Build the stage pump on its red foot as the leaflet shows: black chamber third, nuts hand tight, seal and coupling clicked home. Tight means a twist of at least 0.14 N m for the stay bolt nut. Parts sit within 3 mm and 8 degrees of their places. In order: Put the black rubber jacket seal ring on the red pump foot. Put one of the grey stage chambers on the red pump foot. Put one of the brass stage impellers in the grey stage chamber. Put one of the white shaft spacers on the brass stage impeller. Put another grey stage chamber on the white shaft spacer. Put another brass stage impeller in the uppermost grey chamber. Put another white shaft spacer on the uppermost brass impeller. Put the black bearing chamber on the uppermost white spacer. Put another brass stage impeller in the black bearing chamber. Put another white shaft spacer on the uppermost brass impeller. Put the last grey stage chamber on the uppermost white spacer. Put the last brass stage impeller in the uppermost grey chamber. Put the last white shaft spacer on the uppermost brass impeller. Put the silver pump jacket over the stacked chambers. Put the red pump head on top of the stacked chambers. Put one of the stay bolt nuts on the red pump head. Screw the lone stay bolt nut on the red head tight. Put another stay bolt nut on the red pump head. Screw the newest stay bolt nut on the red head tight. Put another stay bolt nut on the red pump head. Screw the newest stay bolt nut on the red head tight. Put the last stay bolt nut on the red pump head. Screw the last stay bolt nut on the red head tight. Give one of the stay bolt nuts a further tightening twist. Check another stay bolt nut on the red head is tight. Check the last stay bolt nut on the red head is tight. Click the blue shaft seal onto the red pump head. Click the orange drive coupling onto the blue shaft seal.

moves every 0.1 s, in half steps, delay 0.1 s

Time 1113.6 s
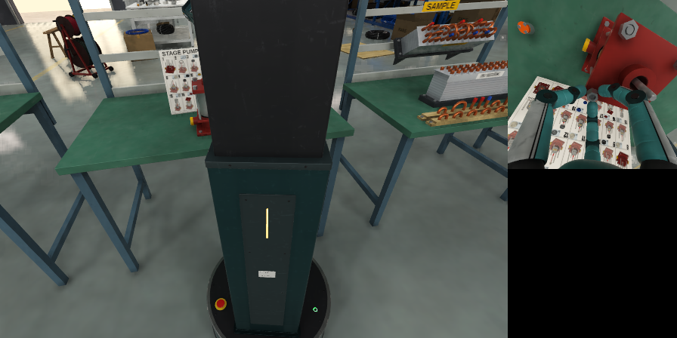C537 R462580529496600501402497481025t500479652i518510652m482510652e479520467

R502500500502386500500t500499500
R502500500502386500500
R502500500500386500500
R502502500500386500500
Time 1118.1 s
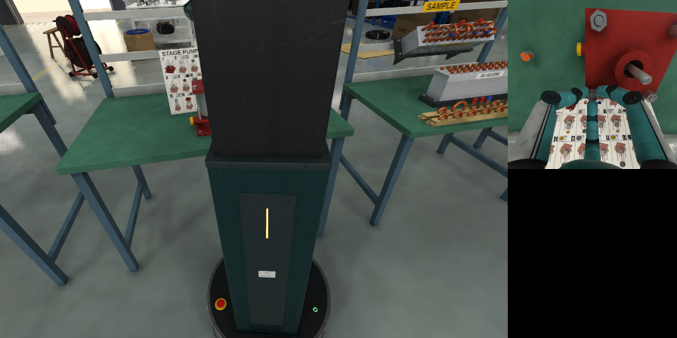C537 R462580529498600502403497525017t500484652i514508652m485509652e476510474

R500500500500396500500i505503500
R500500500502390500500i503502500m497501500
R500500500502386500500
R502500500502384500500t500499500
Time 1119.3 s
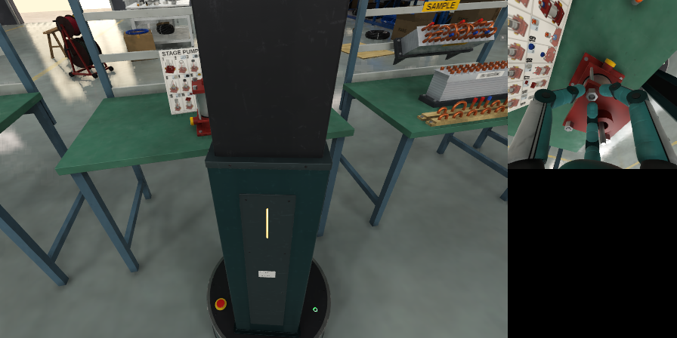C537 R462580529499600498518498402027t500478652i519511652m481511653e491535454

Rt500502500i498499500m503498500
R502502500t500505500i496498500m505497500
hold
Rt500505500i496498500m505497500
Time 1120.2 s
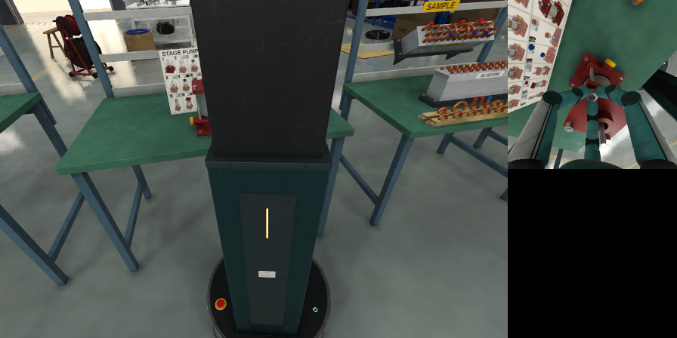C537 R462580529499600497518498402015t500484653i512507653m485508653e491535453

Rt500510496i491495495m513492494
Ri491495495m512493494
R502500500498502500500
R502500500498506500500
R502500500500524500500
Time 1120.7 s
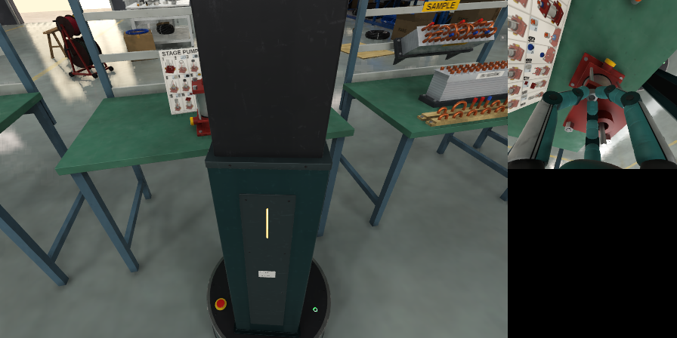C537 R462580529499600497517497402012t500485653i512507652m487508653e491535454

R500500498500546500500
R500500498500576500500
R500500498500600500500
R500500498500612500500t500510495i490494494m512492493
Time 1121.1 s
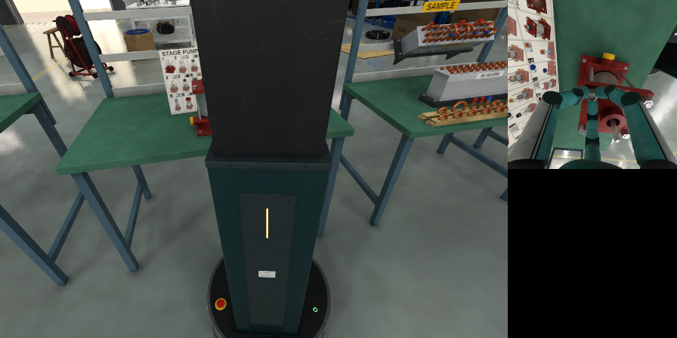C537 R462580529497600497476497403012t500485653i512507652m487508653e489534454

R500500498500616500500t500511494i489494493m514491492
R500500500500616500500t500512494i488493493m515491491
R500500500498614500500m515491491
R500500500498614500500
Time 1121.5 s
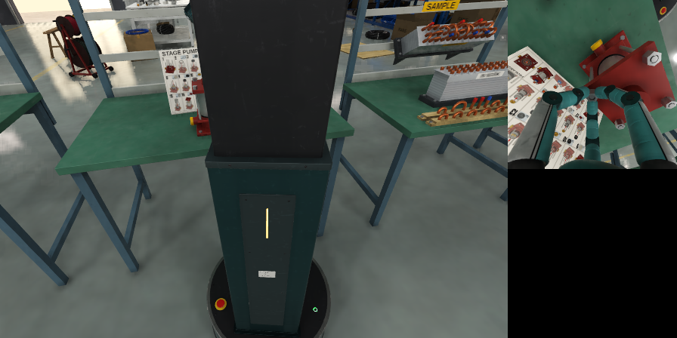C537 R462580529496600501412497453012t500486652i512507652m487507653e482527461

R500500500498610500500m515491492
R502500500500592500500
R502500500500568500500
R502498500498536500500
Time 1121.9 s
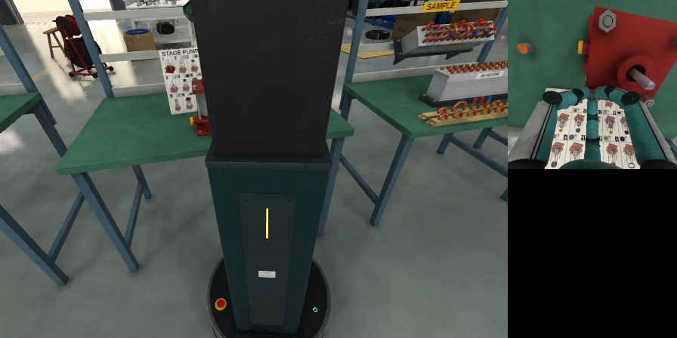C537 R462580529497600503403497523012t500486652i512507652m487507653e477513472

R502500500498512500500
hold
hold
R502498498502496500500t500508496i490495495m511493494
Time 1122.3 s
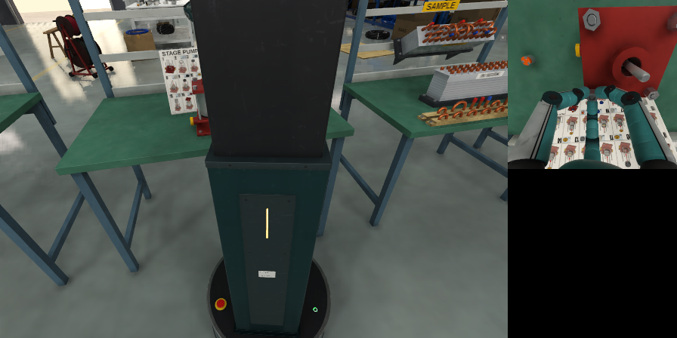C537 R462580529498600503406497534012t500486652i512507652m487507653e476507476

R502498500500494500500t500503499i497498498m504497498
R502500500500492500500t500499500i501500500m499500500
R502500500500484502500t500499500
R502500500502452502500t500498500i501501500m499501500
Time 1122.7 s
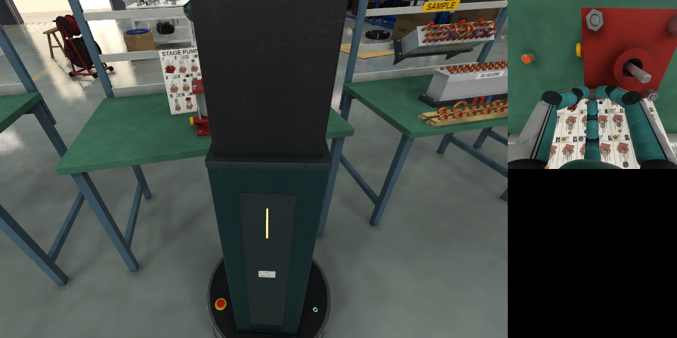C537 R462580529498600502405498530015t500485653i513508652m486508653e476508475

R500500500502418500500t500497500i502501500m498501500
R500500500500398500500t500495499i504502499m495503499
R500500500500390500500t500495500i505503499m495503499
R502500500502386500500i504502500m497502499
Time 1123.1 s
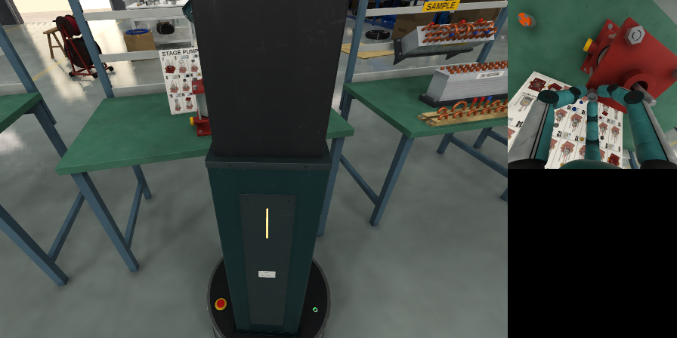C537 R462580529496600500404496471022t500481652i516509652m482510653e479520467

R502500500502384498500
R502500500502386498500
R502500500500386500500
R502502500500386500500m501500500
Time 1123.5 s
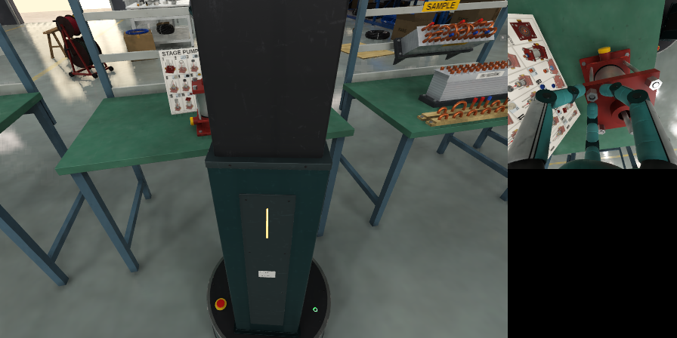C537 R462580529497600498458497410028t500478653i519511652m480511652e485531457

R500500500502392500500
R500500502502432500500
R502500502502474502500
R500500500500496502500
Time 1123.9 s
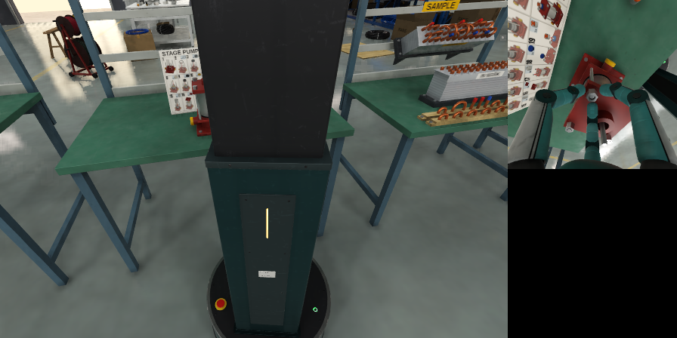C537 R462580529499600497518498402027t500478653i519511652m481511652e491535454

hold
Rt500503500i498499500m502499500
R500502498t500505500i496498500m504498500
Rt500505500
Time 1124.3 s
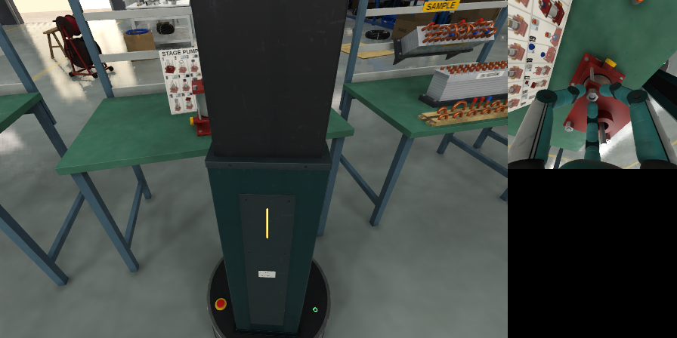C537 R462580529498600497518498402025t500480653i518511652m482510652e491535454

Rt500505500i496498500m504498500
Rt500505500i496498500m504498500
Rt500501499i496498500m504498500
Rt500500499i496498500m501500500
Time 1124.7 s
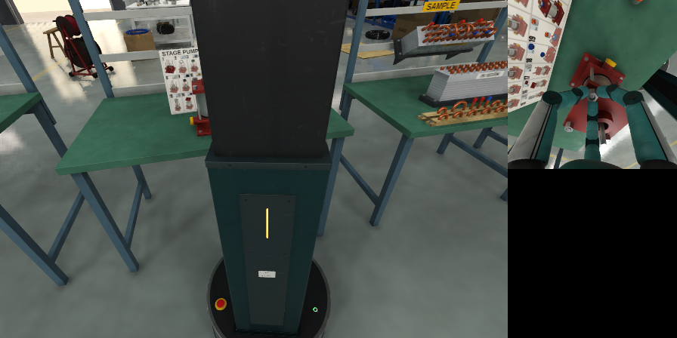C537 R462580529498600497518498402015t500485653i514508652m486508653e491535454

Rt500503499i499500500m501499499
Rt500507498i495497497m506496497
Rt500511496i491495495m511494495
Ri491495495m510494495
R500500498500502500500t500509496
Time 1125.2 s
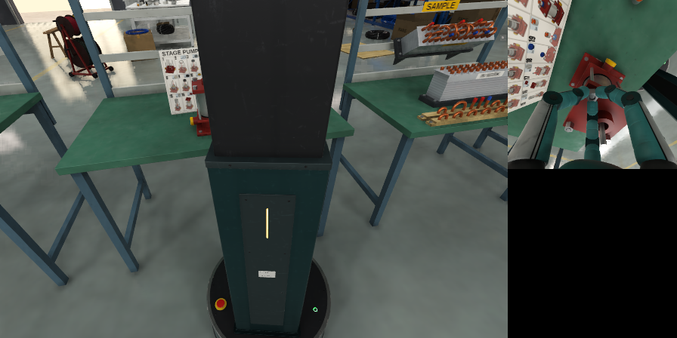C537 R462580529498600497518498402012t500486653i512507652m487508652e491535454

R502500498500506500500
R500500498500524500500
R500500498498546500500t500510495i490494494m511493494
R500500498498576500500t500511495i489493494m512492493
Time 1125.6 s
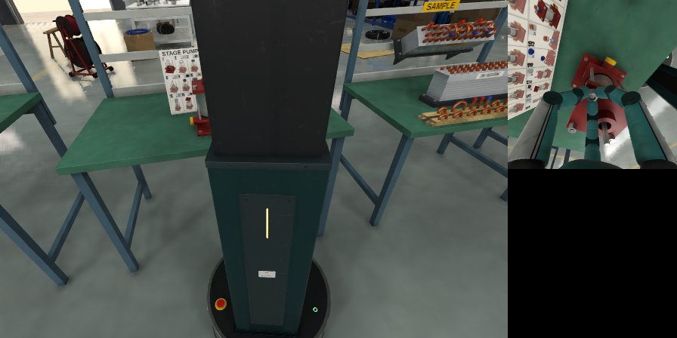C537 R462580529498600497506498400012t500486653i512507652m487508652e491535453

R500500498498600500500t500512494i488493493m514492492
R500500498500612498500
R500500498500616498500
R500500498500616500500
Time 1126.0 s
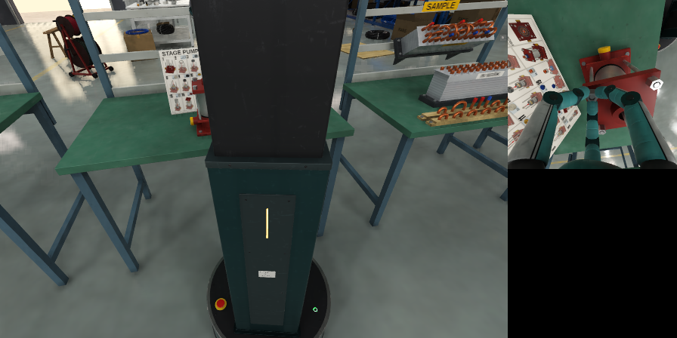C537 R462580529496600499439497421012t500486653i512507652m487507652e485531457

R500500498500614500500
R500500498498614500500
R500500500498610500500
R500500500498592500500
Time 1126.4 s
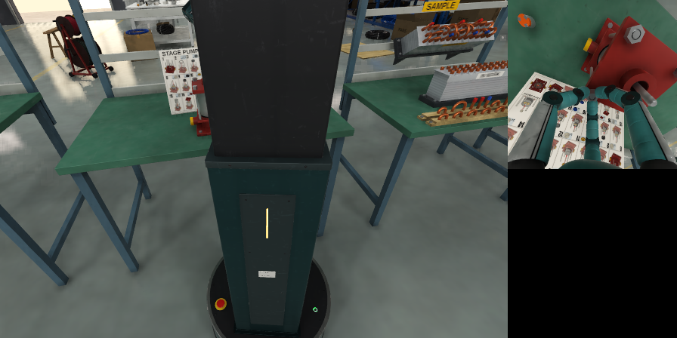C537 R462581529496600502400496493012t500486652i512507652m487508652e479520467

R500500500500566500500
R502500498500536500500
Rt500508497i492495496m509494495
R502500500498502500500t500508496i491495495m510493494
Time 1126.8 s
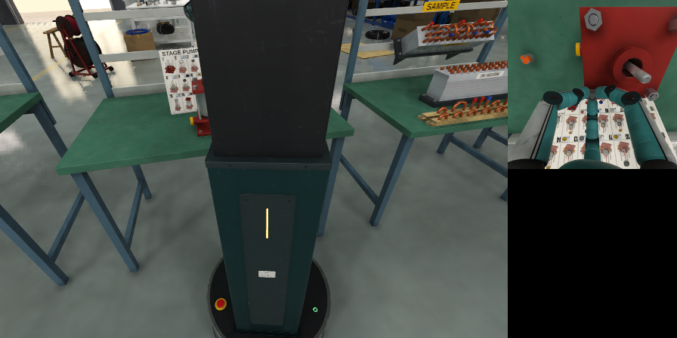C537 R462581529498600503406497533012t500486652i512507652m487508652e476509475

Rt500510495i490494494m512492493
Rt500511495i488493493m513491493
Rt500508496i490494494m510493494
R500498500500496500500t500503499i497498499m504498499
R500498500500494500500t500499500i501500500m499500500
